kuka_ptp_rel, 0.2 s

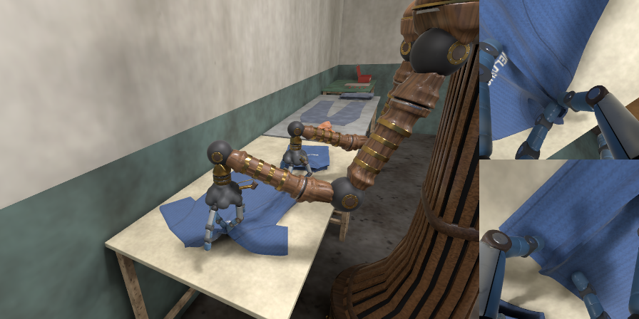R joints 52 12 -75 105 11 -108 30, 545 -132 819, 0 -3 -100, 100 -7 0, 67, tips 0 -43 178, 146 0 158, 0 43 178, -149 0 154. L joints 31 22 -13 94 5 -115 -21, 634 456 904, 0 0 -100, -100 7 0, 0, tips 0 10 175, 115 0 177, 0 -9 173, -116 0 177. Torso joints 472. Base. Camera 218 1126 1492, 42 -82 -39, -90 -44 -6

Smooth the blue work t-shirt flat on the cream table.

R: PTP_REL {A1 -0.22, A2 0.10, A3 0.08, A4 0.07, A5 0.10, A6 -0.11, A7 0.19}
R: GRIP(67.9)
R: SET_ring({ring_x 1.0, ring_y -0.1, ring_z 0.5})
L: GRIP(0.5)
